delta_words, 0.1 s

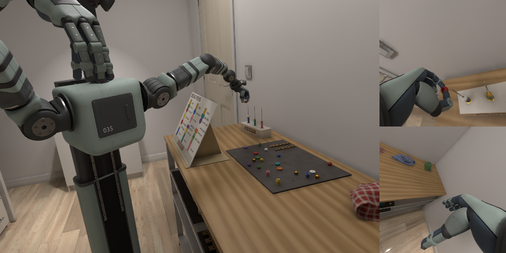R -149 16 373, 0 100 0, 70 0 -71, 81, tips 13 -10 103, 18 89 104, 3 90 105, -11 90 102. L 304 313 1445, 14 98 -11, -65 1 -76, 4, tips 15 -26 90, 15 -50 92, 6 -37 54, -8 -35 48. Base. Camera 482, -3 28 96, 100 9 0

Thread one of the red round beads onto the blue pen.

R right 0 tipaway 0 L right 5 down 2 near 5 tipaway 1 tipright 1 close 4t500496499i501504498m500500500r500500500 B500500500
